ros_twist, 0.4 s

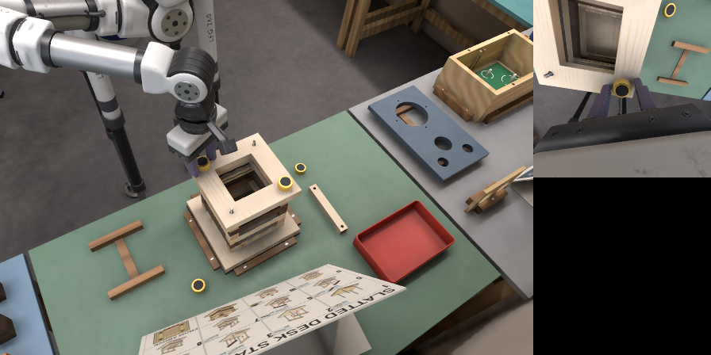R 544 -72 207, 0 0 -100, 39 -92 0, 42. Base. Camera 980 -242 841, -45 34 -83, 53 84 6

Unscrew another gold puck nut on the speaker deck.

twist: {linear: {x: 0.000, y: -0.002, z: 0.000}, angular: {x: 0.00, y: -0.01, z: -2.06}}
gripper: {position: 0.042}
cmd_vel: {linear: {x: 0.000, y: 0.000}, angular: {z: 0.000}}
